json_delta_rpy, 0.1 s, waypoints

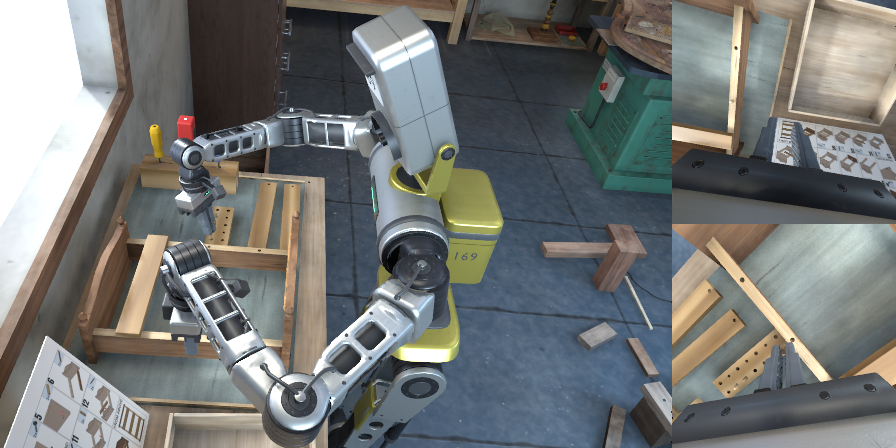R 462 -200 148, -21 12 -97, 48 88 0, 6. L 430 223 262, 0 0 -100, 2 100 0, 22. Base. Camera 285 884 1166, -9 -74 -67, -99 2 11

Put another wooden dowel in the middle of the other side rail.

{"right": {"position": {"x": 1.8, "y": 11.6, "z": -10.4}, "rotation": {"roll": 0.0, "pitch": -0.1, "yaw": -2.0}, "grip": 0.00}, "left": {"position": {"x": -0.1, "y": 0.2, "z": 0.1}, "rotation": {"roll": 0.0, "pitch": 0.1, "yaw": 0.2}}, "base": {"forward": -0.7, "left": 0.0, "turn_left": 0.0}}
